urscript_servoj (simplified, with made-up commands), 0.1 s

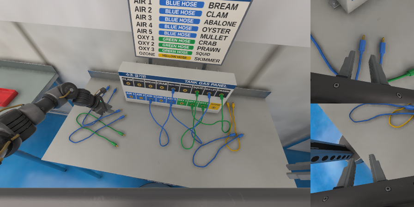R joints 29 107 -78 119 -28 24 55, 220 -490 234, 10 53 -84, 75 -60 -29, 30. L joints 47 36 -61 62 -53 -6 36, 600 274 59, 24 -43 -87, -87 -50 0, 30. Torso joints 923. Base. Head 0 54. Camera 123 0 789, 58 0 -81, 0 -100 0
right: servoj([0.5026, 1.8693, -1.3642, 2.0701, -0.4963, 0.4166, 0.9624])
right: rq_move(186)
left: servoj([0.8229, 0.6202, -1.0679, 1.0765, -0.9318, -0.1127, 0.6365])
left: rq_move(185)
set_torso([0.923])
set_base([0.000, 0.000, 0.0000])
set_head([0.0000, 0.9502])

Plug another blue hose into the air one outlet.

right: servoj([0.5026, 1.8663, -1.3618, 2.0663, -0.4993, 0.4176, 0.9637])
left: servoj([0.8350, 0.5407, -1.0963, 0.9693, -0.9059, -0.1439, 0.6262])
left: rq_move(194)
set_base([0.000, 0.000, 0.0001])
set_head([-0.0024, 0.9522])
